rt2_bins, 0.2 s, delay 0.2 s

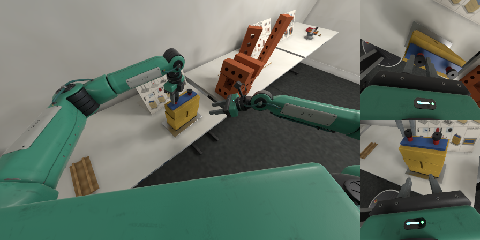R 518 -235 228, 41 70 -59, 87 -50 1, 47. L 601 -47 240, 0 1 -100, 77 -64 -1, 30. Base. Camera 128 -11 691, 59 -8 -80, -13 -99 0

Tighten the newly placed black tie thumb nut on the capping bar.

0 128 128 128 128 128 128 146 128 128 128 126 128 41 203 128 128 128
